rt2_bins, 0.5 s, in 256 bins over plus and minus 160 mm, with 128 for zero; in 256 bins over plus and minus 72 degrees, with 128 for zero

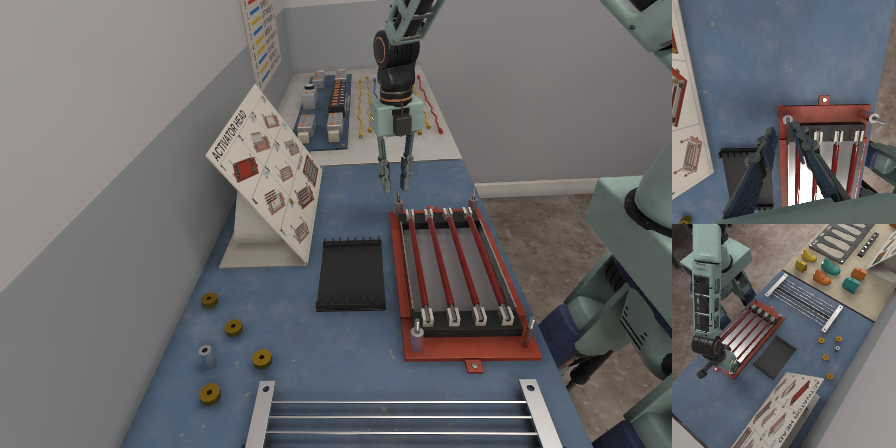R 384 -344 106, 0 2 -100, -97 -23 -1, 28. Base. Camera 450 459 564, 8 -82 -57, -100 -4 -8

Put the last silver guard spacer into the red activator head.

0 188 199 136 140 128 116 203 128 128 128
